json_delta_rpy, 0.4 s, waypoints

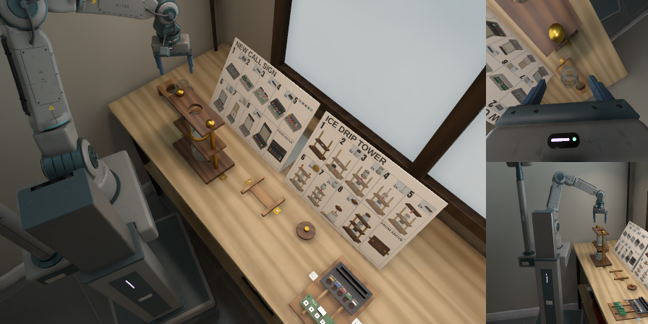R 300 -375 289, 0 0 -100, 36 93 0, 85. Base. Camera -584 -202 1095, 49 -23 -84, -43 -90 -1

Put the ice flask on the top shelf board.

{"arm": {"position": {"x": 48.4, "y": -13.5, "z": -66.9}, "rotation": {"roll": -0.4, "pitch": -0.5, "yaw": 33.4}}, "base": {"forward": -0.7, "left": -0.1, "turn_left": 0.0}}
